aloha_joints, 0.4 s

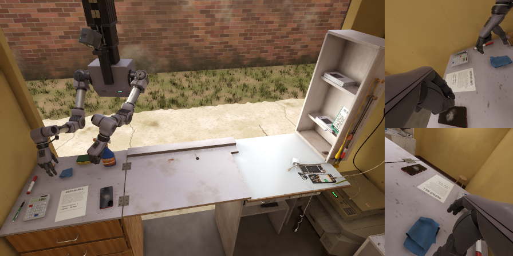R joints 39 0 80 17 -87 -12, 653 -214 97, -8 12 -99, 95 32 -4, 91, tips 15 -6 124, 25 98 125, 5 103 125, -11 40 66, -27 37 60. L joints 58 -12 65 13 -92 -29, 701 97 211, 0 0 -100, -75 66 0, 0, tips 14 -43 124, 21 -53 126, 5 -51 125, -12 -41 60, -27 -39 55. Torso joints 560. Base. Camera 1619 662 1086, -82 -3 -57, -4 100 0
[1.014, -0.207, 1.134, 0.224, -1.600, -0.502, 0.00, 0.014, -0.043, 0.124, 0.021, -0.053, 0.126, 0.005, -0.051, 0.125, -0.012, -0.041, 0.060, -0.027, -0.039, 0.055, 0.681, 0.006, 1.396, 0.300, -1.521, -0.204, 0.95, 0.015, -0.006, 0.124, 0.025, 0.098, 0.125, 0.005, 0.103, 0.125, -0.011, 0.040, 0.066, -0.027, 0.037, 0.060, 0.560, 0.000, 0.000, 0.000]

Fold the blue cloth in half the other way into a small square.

[1.014, -0.207, 1.133, 0.224, -1.600, -0.502, 0.00, 0.015, -0.046, 0.123, 0.021, -0.050, 0.125, 0.005, -0.051, 0.125, -0.012, -0.041, 0.060, -0.027, -0.039, 0.055, 0.682, -0.035, 1.372, 0.223, -1.500, -0.205, 0.60, 0.015, 0.013, 0.124, 0.024, 0.081, 0.125, 0.005, 0.085, 0.125, -0.011, 0.040, 0.066, -0.027, 0.037, 0.060, 0.560, 0.000, 0.000, 0.000]
